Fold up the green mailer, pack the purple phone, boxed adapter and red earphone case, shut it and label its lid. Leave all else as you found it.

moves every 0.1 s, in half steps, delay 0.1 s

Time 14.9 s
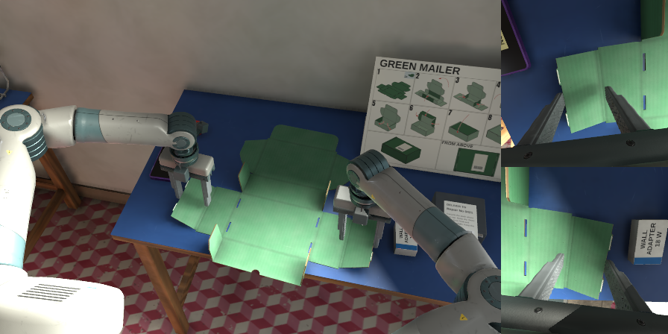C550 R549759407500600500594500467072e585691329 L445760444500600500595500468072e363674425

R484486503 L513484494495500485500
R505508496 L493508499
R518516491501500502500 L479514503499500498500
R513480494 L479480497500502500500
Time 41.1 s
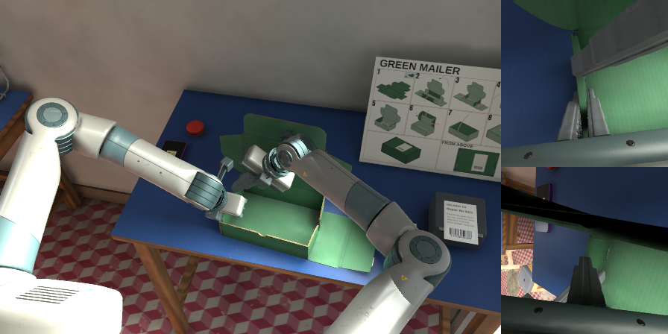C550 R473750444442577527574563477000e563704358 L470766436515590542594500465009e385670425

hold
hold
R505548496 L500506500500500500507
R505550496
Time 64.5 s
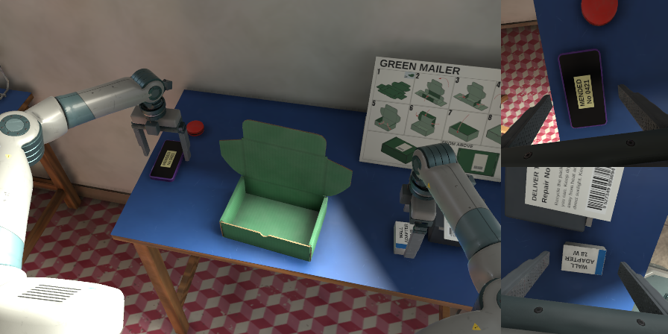C550 R580760409500600500480500402122e587687324 L421764486500600500598500479117e361679426

R497542499500500500497 L499524498
L499512498500500500497
R496506497500500500497
L496500497500500500497
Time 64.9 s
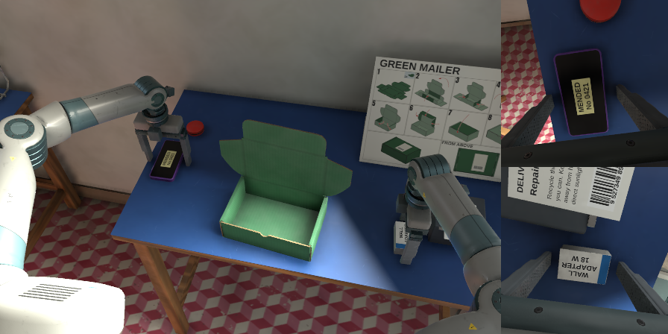C550 R580768409500600500481500402113e587691325 L421769486500600500598500479111e362682426

R497498499500500500497
L499498498502500499497
R499496498502500499497 L499498498
L499498498500500500497
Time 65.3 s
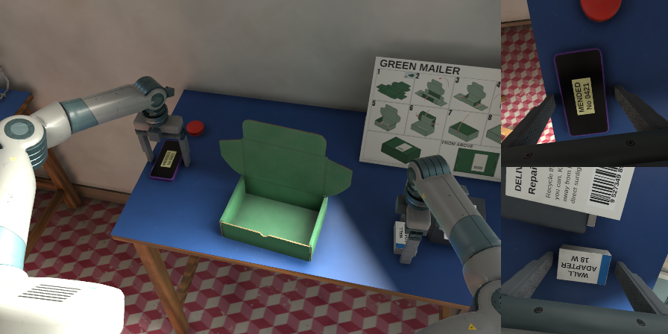C550 R580768409500600500481500402107e587691325 L421769486500600500598500479105e362682426

R499496498502500499497 L499498498500500500500
R499498498500500500500 L499498498500500500497
R499498498500500500497
L497498499500500500497
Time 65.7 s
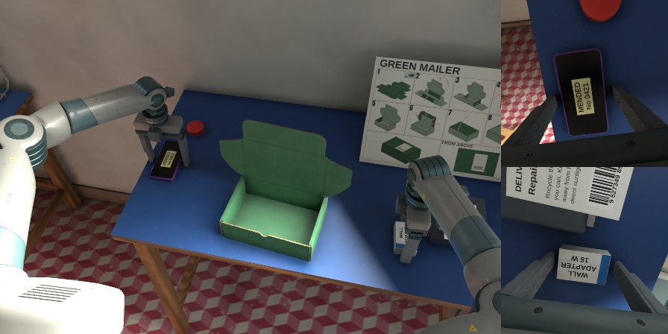C550 R580768409500600500481500402101e587691324 L421769486500600500598500479099e362683426

R497498499500500500497
L499498498500500500497
R497498499500500500497 L499498498
L499498498500500500497
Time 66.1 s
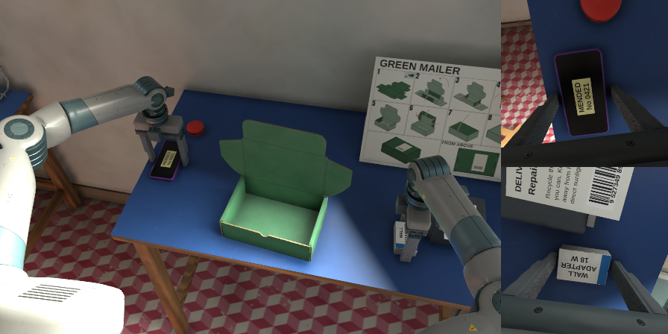C550 R580768409500600500481500402095e587691324 L421769486500600500598500479093e362683426

R499498498500500500497
L498498496500500500497
R499496498500500500497
L497498499500500500497
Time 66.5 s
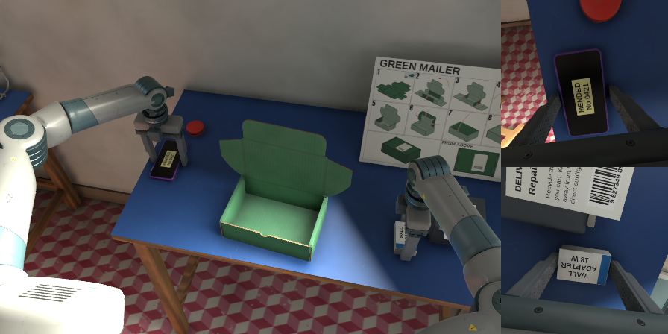C550 R580768409500600500481500402092e587691324 L421769486500600500598500479087e362683426

R497496499500500500497 L497498499
L497498499500500500497
R499498498500500500497
L499498498500500500497
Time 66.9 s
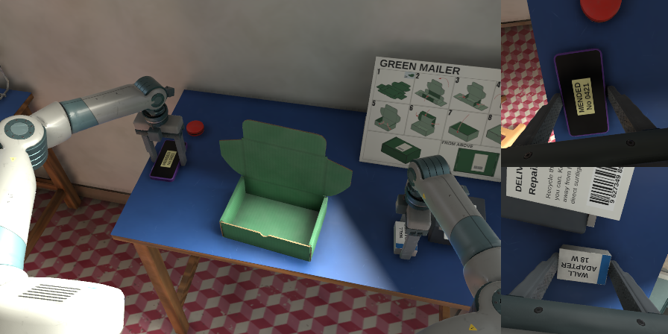C550 R580768409500600500481500402086e587691324 L421769486500600500598500479081e362683426

R499498498500500500497
L499498498502500499497
R497498499500500500497
L498498496500500500497
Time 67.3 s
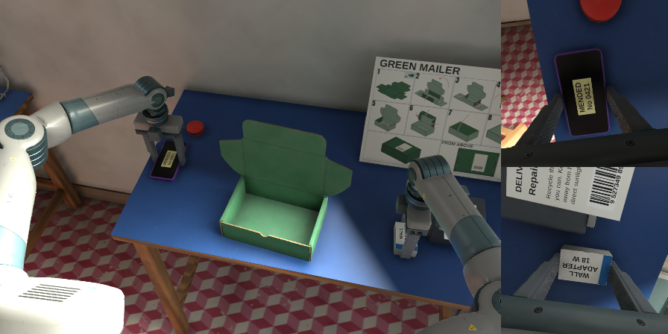C550 R580768409500600500481500402080e587691324 L421769486500600500598500479075e362683426

hold
hold
R499482498 L499482498
R499454498 L499452498e505474496
R496418497 L500414496e501454493
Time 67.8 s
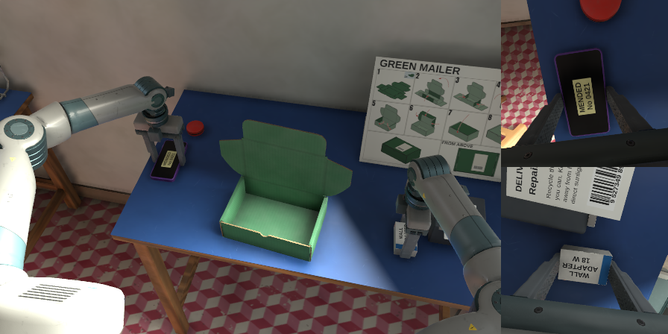C550 R580767410500600500481500402080e587690324 L421768486500600500598500479075e362681426

R493388495 L501382488e500438491
R475382490 L507378470500510500500
R450396484500504500500 L519396444500524500500
R420424477499506498500 L531428413500542500500
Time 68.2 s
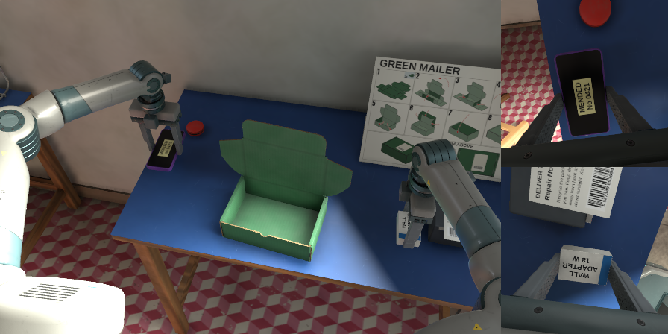C550 R578751409499600500481500402080e587682323 L422751483500600500597500476075e359671424

R392448471499508498500e495472504 L542454386500554500500
R383466466500508500500e495476504 L548470367500560500500
R389478465500508500500 L551478359500564500500
R433488468499512503500 L555484362498564501500e505482496
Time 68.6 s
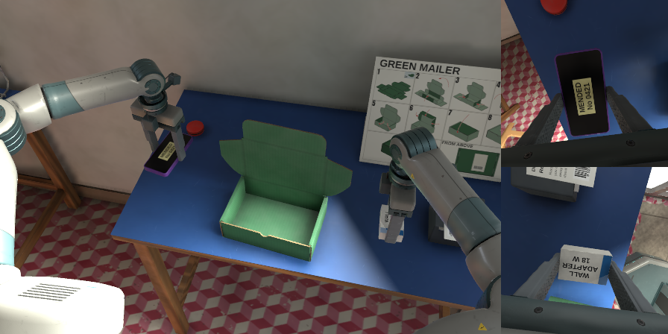C550 R562742404501600500476501403080e587678322 L429744465500600501586501449075e355665422

R493500472499520503500 L562486372497566499500e521482498
R532504480499522503500 L563490393497572499500
R536504487 L563494420498582501500
L559498447498590501500
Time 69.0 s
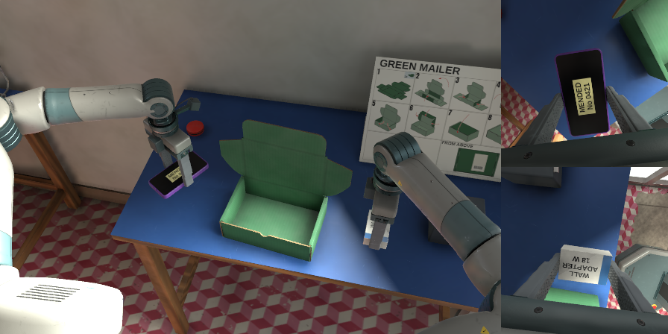C550 R560742400500600500467500406080e588678319 L439742446500600501560501420075e358663422

L558502465498596501500e554514511
R497498499 L557506476499598498500e557518512
L562504481499598498500e561518510
L569504482499592498500e564518509
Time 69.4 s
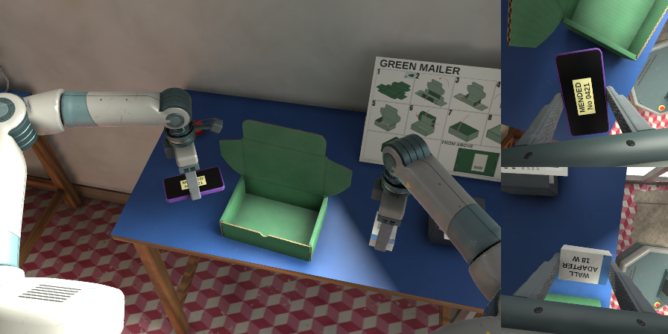C550 R561742400500600500465500406080e589678319 L449742440500600500511500401075e367665424

L580502476500578500500
L598500468502556499500
L617496458502532499500
L632494451e630500488
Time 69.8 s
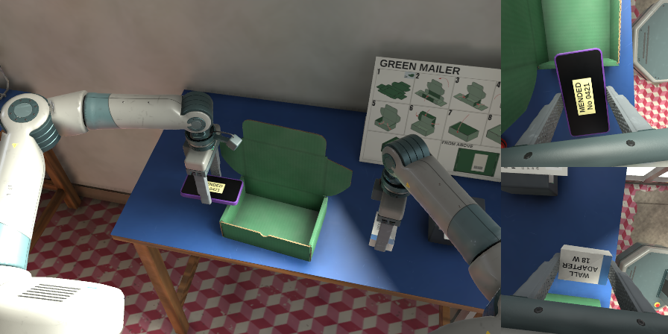C550 R561742400500600500465500406080e589678319 L463743436500600500469500405075e381667425

L638492446
L638500446
L635514445
L611520454e615522470
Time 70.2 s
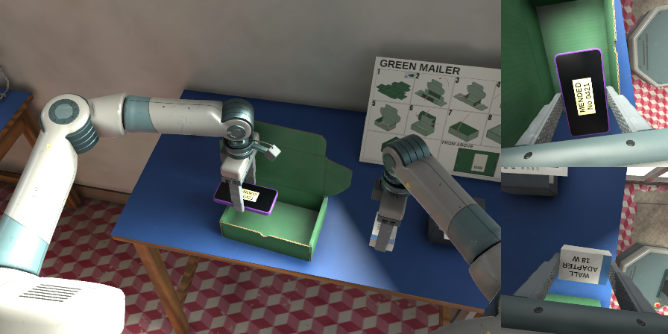C550 R561742400500600500465500406080e589678319 L486743428500600500465500406075e404668421

L568514471
hold
L505500496
hold
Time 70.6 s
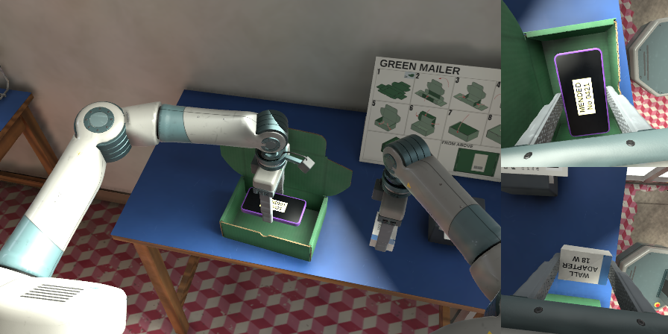C550 R561742400499600500465500406080e589678319 L498746423499600500466500406075e413669419

hold
L499538498
L499578498
L497610499e512568507
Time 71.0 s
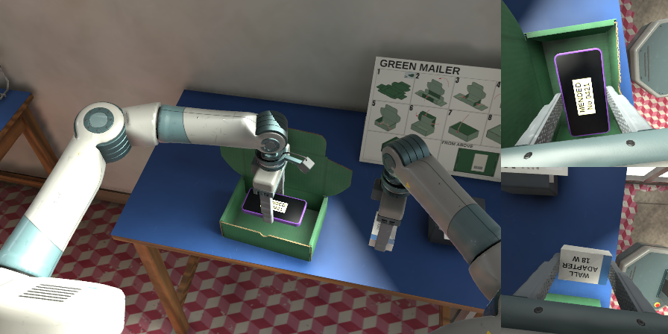C550 R561742400500600500465500406080e589678319 L498748423500600500466500406075e413672419

L497610499e512566505
L497586499e508550503
L496556497
L496528497
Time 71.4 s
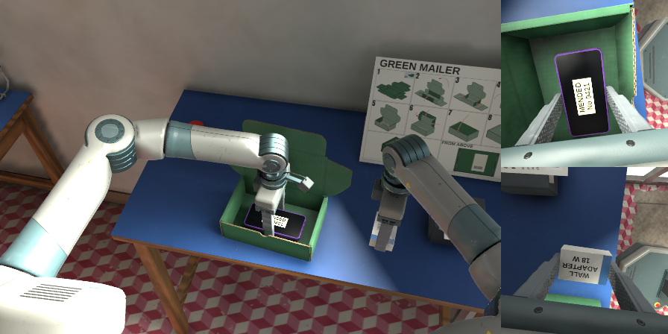C550 R561742400499600500465500406080e589678319 L498766424500600500466500406075e414681420

L496510497500500500511
hold
hold
hold
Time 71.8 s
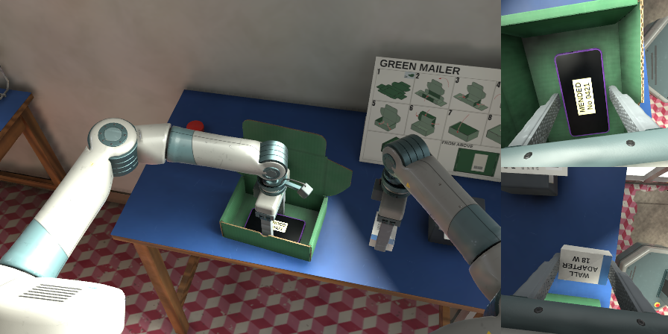C550 R561742400500600500465500406080e589678319 L498768423500600500466500406086e414682420

L499490498
L499452498
L497406499
L494374501e492432493
L486368503e485424492
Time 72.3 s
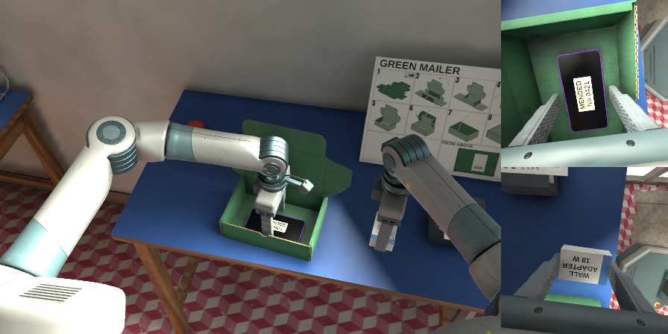C550 R561742400499600500465500406080e589678319 L498760423500600500466500406086e413676420

L459392511e461438501
R490496503 L427424525e433458513
R454496516 L395458536e402478523
R413494532 L375480546e386492527
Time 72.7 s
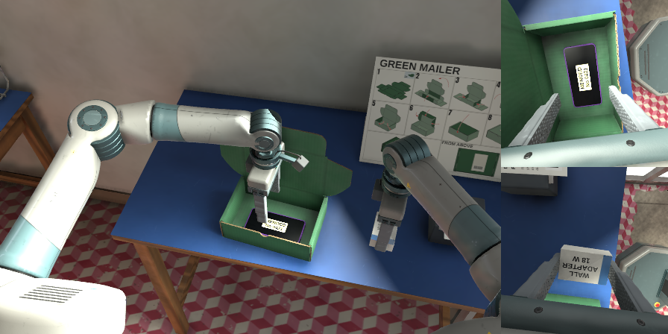C550 R561742400499600500465500406080e588678320 L491743426500600500466500406086e403667421

R379494544 L365488548e376500525
R367494547 L361494548500498500503e374502520
R365494546 L371496541500486496500e370502512
R365494546 L383498533501472488505e367502505
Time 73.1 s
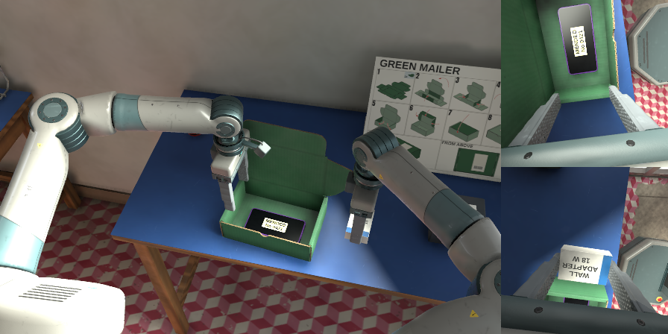C550 R545742406500600500465500406080e583677330 L472741433501600500466500406089e387666424

R365494548 L402498523503450479500
R365496548 L415498517506432471506
R367508547 L428498517506420466500
R374520544 L437498526505418464500
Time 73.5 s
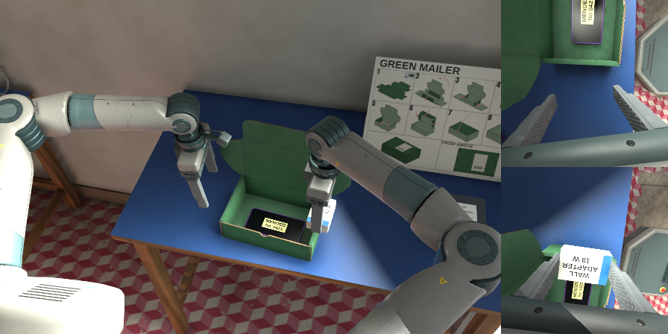C550 R521741415500600500465500406080e571675349 L454742438512599505495505400100e358667423

R410520531e444506563 L446498544505430469500
L455500567504444476500
L466500595503460483500
R499498498 L478498618503472487500e487520500
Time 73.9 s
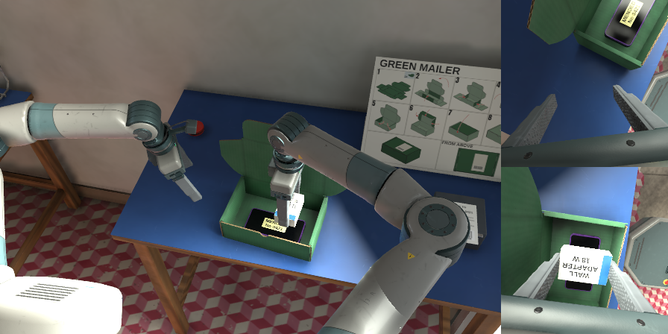C550 R507744420500600500465500406080e564675357 L445742446526596515534505406100e343670421

L486498636502478490500e510518506
L488500644503480492500
L489500646503480492500
L491500645503482492500
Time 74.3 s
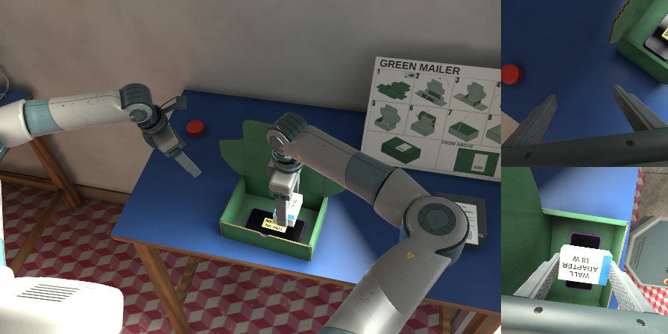C550 R507744420500600500465500406080e564675357 L442742465528594518545504411100e344672421

L491498645503482492500e554526518
L491498645503482492500e565524519
L491500645505480491500e575526521
L492502642505480493500e588534521
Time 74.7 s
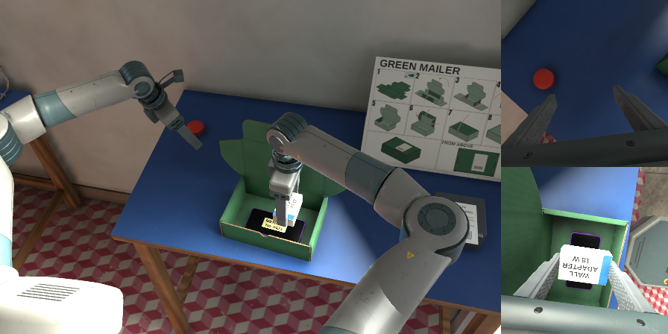C550 R507744420500600500465500406080e564675357 L440742492531593522556501417100e354677424

L492514629505482493500e592538519
L496532609504484494500e594542514
L496568573
L499592543
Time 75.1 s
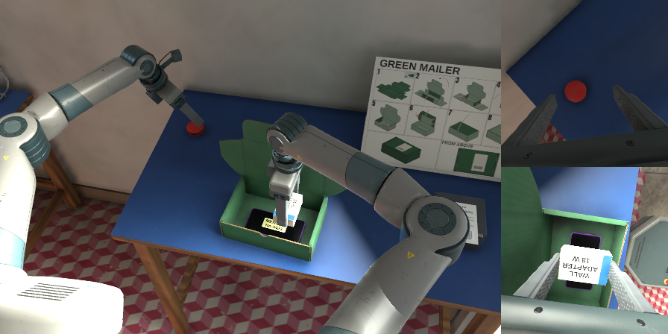C550 R507745420500600500465500406080e564675357 L439746513532591526564499423100e367683427

L499582516
hold
L501514497
hold
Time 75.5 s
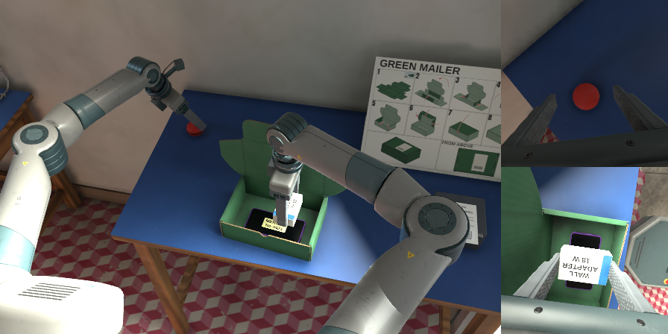C550 R507744420500600500465500406080e564675356 L438758517532591527565500424100e369690427

hold
hold
hold
hold
L502496495
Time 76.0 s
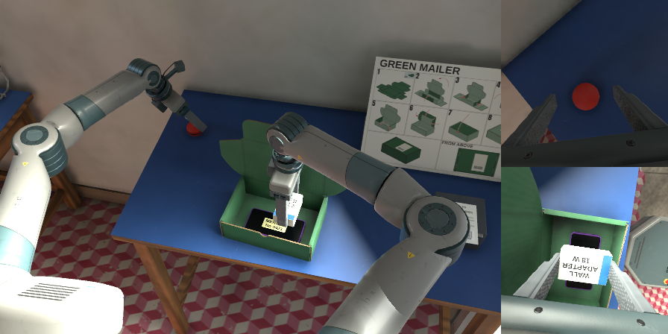C550 R507744420500600500465500406080e564675356 L438758517532591527565500424100e369690428

hold
hold
hold
R499536498 L499516494500500500497
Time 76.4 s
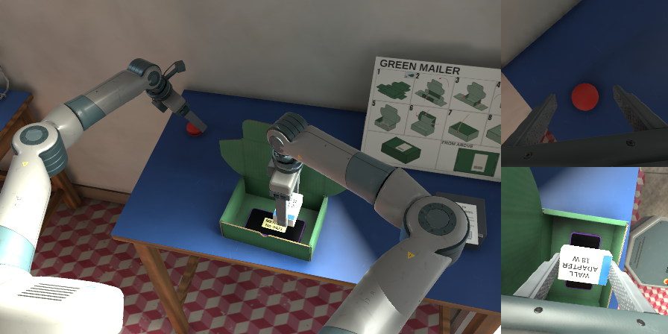C550 R507744420500600500465500406080e564675356 L439758517532591527565500424100e369690427

R499572498 L498536492
R499598498 L498552492500500500497
R499596498 L500552496
R499572498 L500536496500500500497
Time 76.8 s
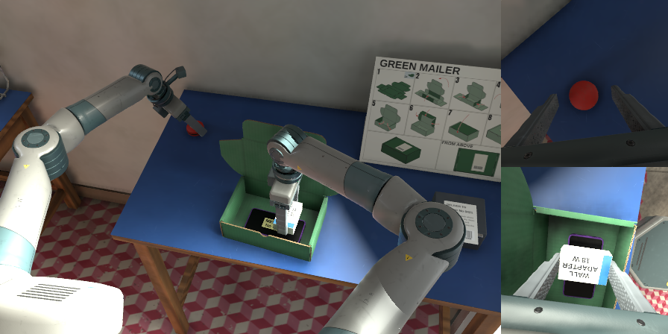C550 R507758420500600500465500406080e564683358 L439765516532591527565500424093e369694427

R501548497
R500524496 L500502496502500499497
R501510497502500499511
L499498498500500500497
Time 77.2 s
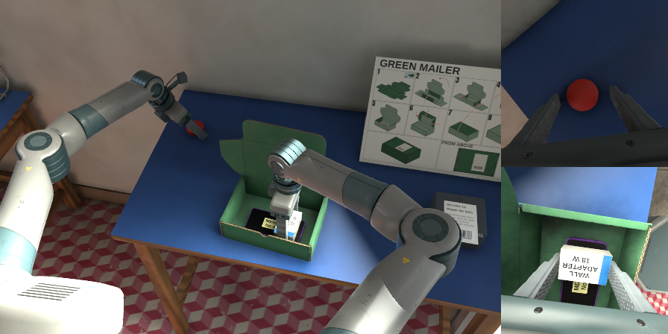C550 R507764420500600500465500406091e564686358 L439767516533590528565500424087e369695427

hold
L501498497500500500497
R499490498 L500498496
R499452498 L500496496500500500497
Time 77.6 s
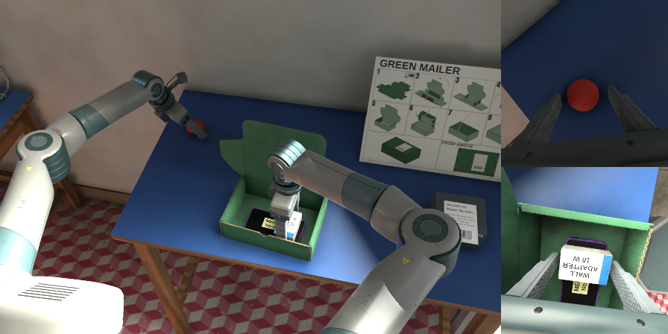C550 R507764420500600500465500406091e564686358 L439767517533591527565500424081e369695427

R501408497e498450496 L498496496
R508378494e500432491 L498496496500500500497
R521376488500500500497
R550402475
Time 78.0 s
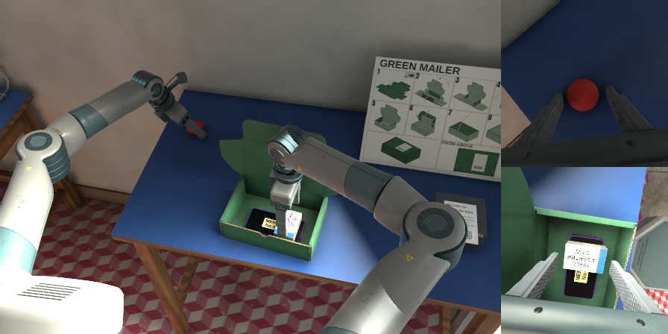C550 R508748420500600501465501406090e565677356 L439767516533591527565500424075e369695427

R582432462
R609458451498500501497
R623472442
R628478439500500500497
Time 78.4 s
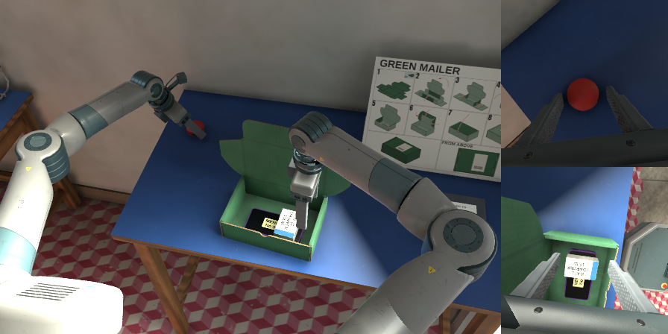C550 R523739413499600500466500406085e574674344 L439767516533591527565500424075e369695427

R631480440e561504406
R631480440499500498497e553498407
R631480440
R631482440499500498497 L499498498
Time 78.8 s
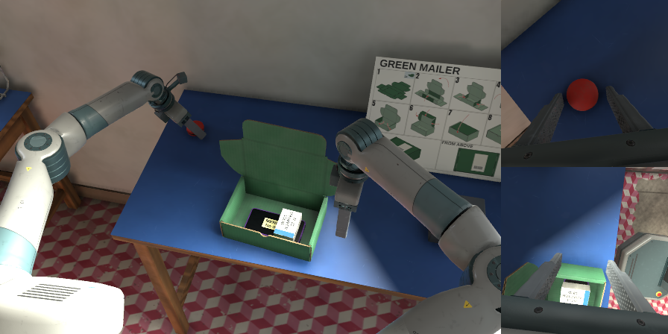C550 R545736404499600500466500406079e584674328 L439767516532591527565500424075e369695427

R624482444
R589486459499500498497
R548492476
R515496490499500498497
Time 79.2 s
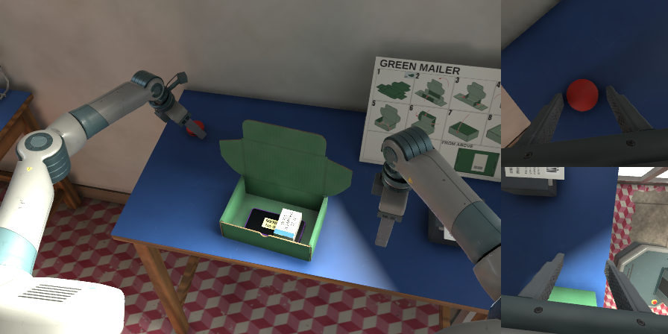C550 R561734396500600500466500406073e589675316 L439767516532591527565500424075e369695427

hold
R497498499500500500497
hold
R496498497500500500497
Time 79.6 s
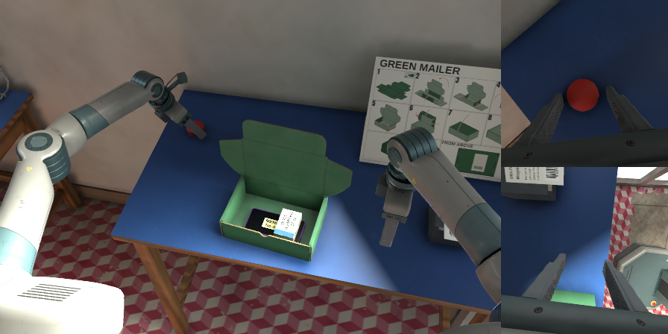C550 R562734396500600500466500406067e589675316 L439767516532591527565500424075e369695427

hold
R497498499500500500497
L496498497
R499496498500500500497
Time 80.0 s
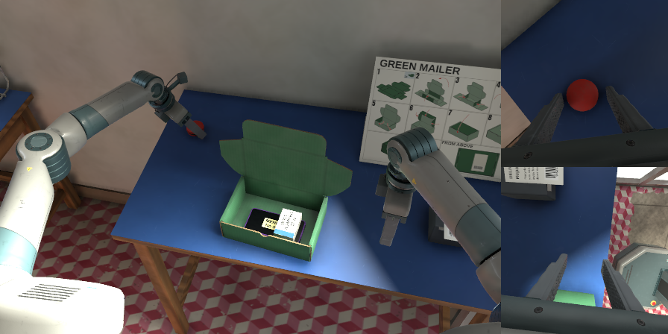C550 R562734396500600500466500406061e589675316 L439767516532591527565500424075e369695427

hold
R496498497500500500497
R497498499
R497498499500500500497
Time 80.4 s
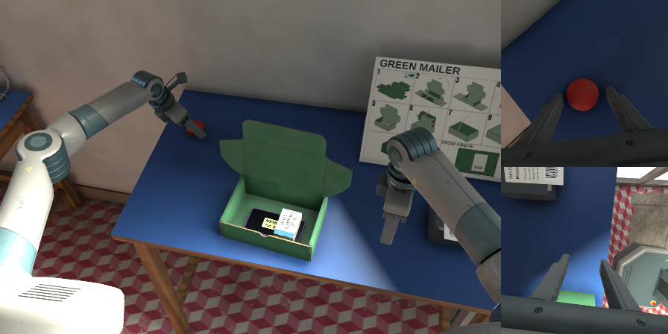C550 R562734396500600500466500406055e589675316 L439767516532591527565500424075e369695427

hold
R499498498500500500497
hold
R499498498500500500497
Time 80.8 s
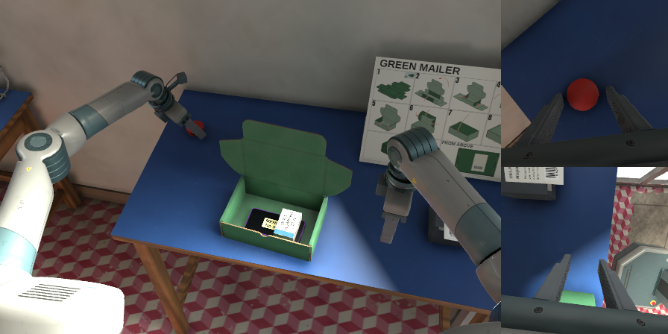C550 R562734396500600500466500406049e589675316 L438767516532591527565500424075e369695427

hold
R497498499500500500497
L499496498500500500497
R497498499500500500497
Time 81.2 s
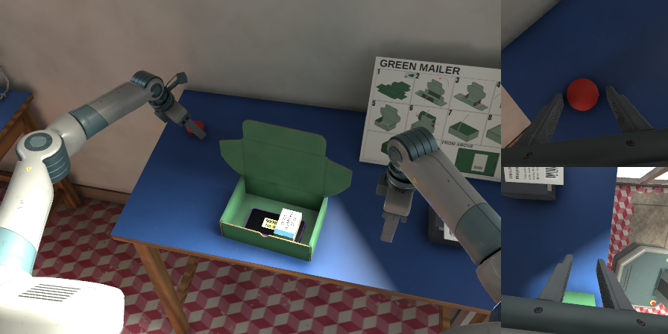C550 R562734396500600500466500406043e589675316 L438767516532591527565500424072e369695427

L499496498500500500497
hold
L496498497500500500497
hold
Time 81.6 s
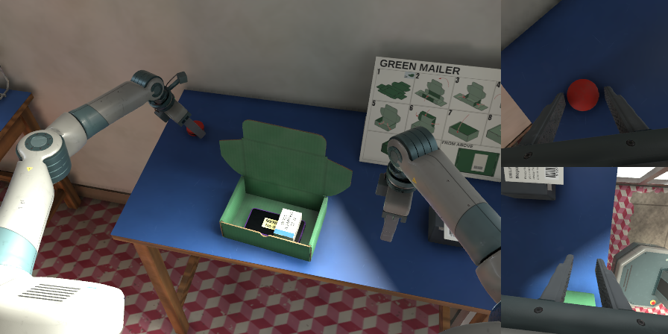C550 R562734396500600500466500406040e589675316 L439767516532591527565500424066e369695427

L496498497500500500497
hold
L499498498502500499497
hold
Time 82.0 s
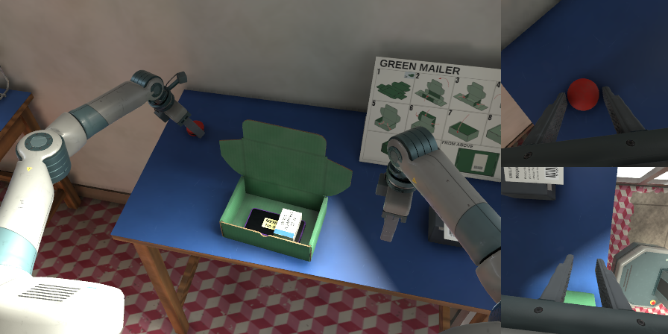C550 R562734396500600500466500406040e589675316 L438767517532591527565500424060e369695427

L498498496500500500497
L498498496
L498498496500500500497
hold
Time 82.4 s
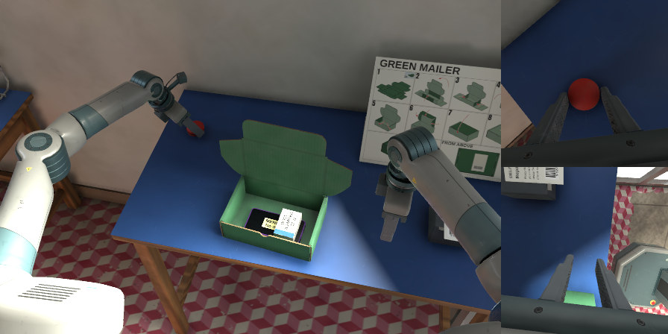C550 R562734396500600500466500406040e589675316 L438767516532591527565500424055e369695427

L499498498500500500497
hold
L499484498
L498458496e504476500
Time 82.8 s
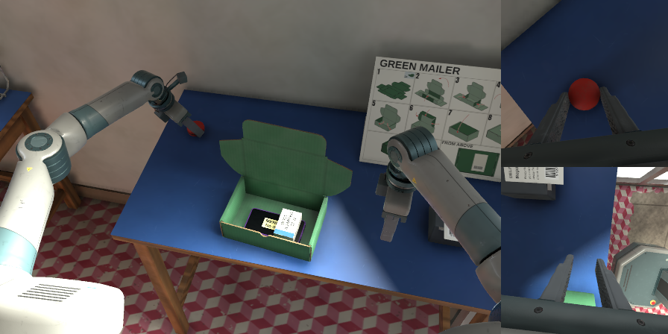C550 R562734396500600500466500406040e589675316 L438767517532591527565500424055e369695427

L497424495
R498496496 L498394492
L500384478502502499500
L501398453500506500500
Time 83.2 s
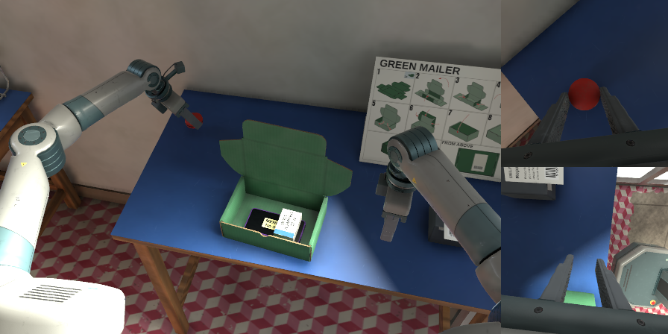C550 R562733396500600500466500406040e589676316 L439753516532591527564500423055e367687427

L502426423500512500500e439452490
L505456393500518500500e421464485
L506476372500522500500e416474483
L508488358499522498500e417482481
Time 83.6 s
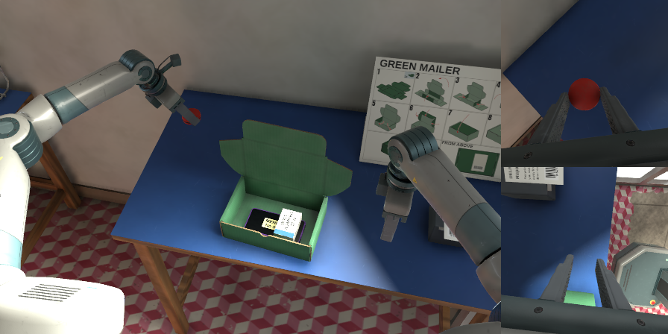C550 R562734396499600500466500406040e589675316 L440743501534590526558501419055e354680425

L507494352497524499500
L508494349497524499500
L508496349498524501500
L509494351498524501500e451490482
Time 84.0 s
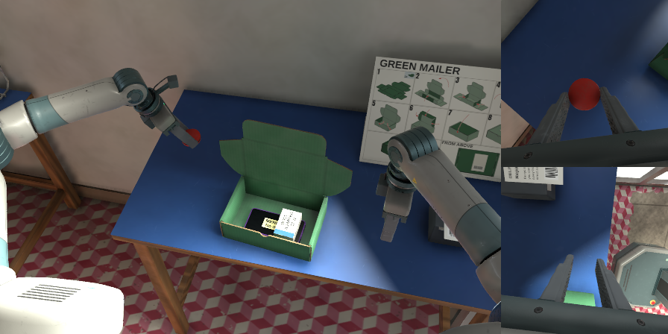C550 R562734396499600500466500406040e589675316 L441742477537590521547501412055e342677421

L509494351498524501500e458486483
L507494352497524499500
L514494360497526499500
L520496377497532499500
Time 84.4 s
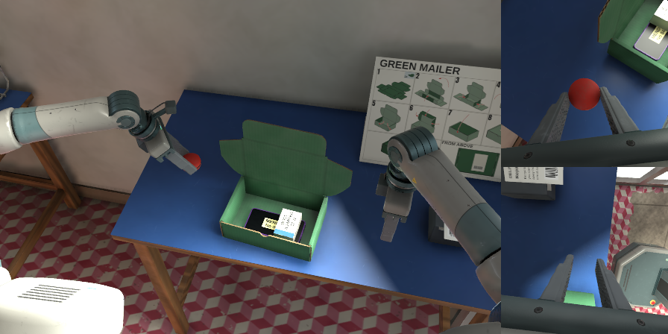C550 R562734396499600500466500406040e589676316 L443741454540590516535501406055e335675418

L533498399498544501500
L544500427498562501500
L554500451498578501500e553516523
L560500468498588501500e574520528
